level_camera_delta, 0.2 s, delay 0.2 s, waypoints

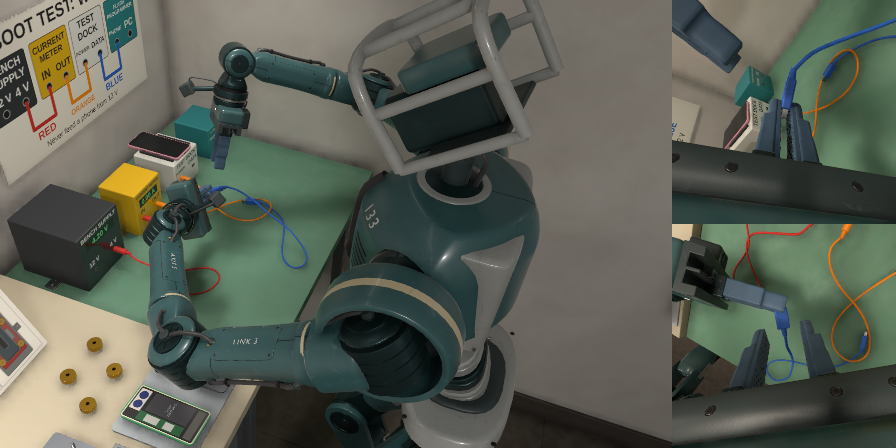R -185 762 1058, -17 94 -30, -29 25 92, 33. L -207 826 1026, 20 30 93, 31 88 -35, 8. Base. Camera 970, 5 65 75, 100 -8 0

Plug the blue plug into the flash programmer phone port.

R501526503493501495499 L500500504510496504493 B499500500
